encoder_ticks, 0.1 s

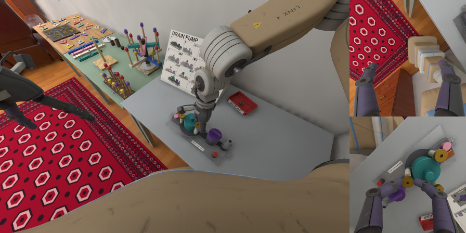R joints 114 12 -116 121 -62 10 -163, 287 -162 132, 0 0 -100, 100 -1 0, 21, tips 0 -19 146, 0 19 146. L joints 151 40 -122 131 -67 41 -93, 265 242 307, 0 0 -100, 0 -100 0, 126, tips 0 75 146, 0 -74 147. Torso joints 569. Base. Camera 68 -40 567, 53 -6 -84, -15 -99 -2
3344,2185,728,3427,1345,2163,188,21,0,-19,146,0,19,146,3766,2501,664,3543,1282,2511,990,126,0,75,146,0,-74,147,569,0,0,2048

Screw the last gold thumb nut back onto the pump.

3328,2185,720,3422,1350,2146,166,6,0,-12,144,0,8,143,3766,2501,664,3543,1282,2511,989,126,0,75,146,0,-74,147,569,0,0,2048
